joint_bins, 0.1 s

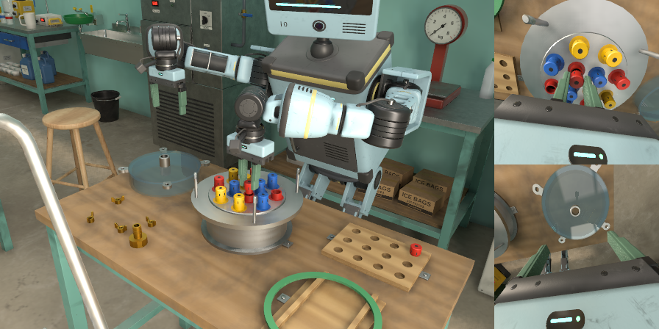R joints 133 63 -82 109 -75 109 -131, 443 -338 1096, 0 0 -100, 0 -100 0, 110. L joints 122 18 -87 81 -85 95 -116, 550 64 1007, 0 -1 -100, 1 -100 1, 25. Torso joints 412. Base. Camera 1315 649 1522, -71 -55 -43, -62 79 1

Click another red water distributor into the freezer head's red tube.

128 128 128 128 128 128 128 255 126 128 127 129 127 126 128 36 128 128 128 128
